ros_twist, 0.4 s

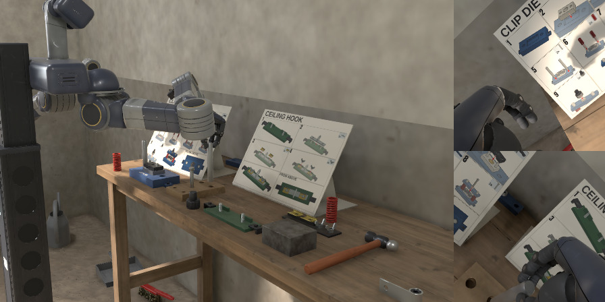R 465 -171 173, 0 0 -100, 98 17 0, 11, tips 15 32 124, 24 57 125, 7 59 125, -10 40 59, -21 40 53. L 402 419 201, 0 0 -100, -100 0 0, 36, tips 15 -21 124, 24 -72 125, 7 -72 125, -10 -41 66, -21 -39 60. Base. Camera -437 -1570 526, 56 80 -22, 82 -57 0

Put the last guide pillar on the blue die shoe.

right_twist: {linear: {x: -0.071, y: 0.165, z: 0.065}, angular: {x: 0.00, y: 0.00, z: 0.00}}
right_gripper: {position: 0.000}
right_thumb: {thumb_x: 0.000, thumb_y: 0.000, thumb_z: 0.000}
right_index: {index_x: 0.000, index_y: -0.002, index_z: 0.000}
right_middle: {middle_x: 0.000, middle_y: 0.000, middle_z: 0.000}
right_ring: {ring_x: -0.002, ring_y: 0.004, ring_z: -0.005}
right_little: {little_x: 0.000, little_y: 0.001, little_z: -0.003}
left_twist: {linear: {x: 0.000, y: 0.001, z: 0.000}, angular: {x: 0.00, y: 0.00, z: 0.00}}
left_gripper: {position: 0.036}
left_thumb: {thumb_x: 0.000, thumb_y: 0.000, thumb_z: 0.000}
left_index: {index_x: 0.000, index_y: 0.000, index_z: 0.000}
left_middle: {middle_x: 0.000, middle_y: 0.000, middle_z: 0.000}
left_ring: {ring_x: 0.000, ring_y: 0.000, ring_z: 0.000}
left_little: {little_x: 0.000, little_y: 0.000, little_z: 0.000}
cmd_vel: {linear: {x: 0.000, y: 0.000}, angular: {z: 0.000}}
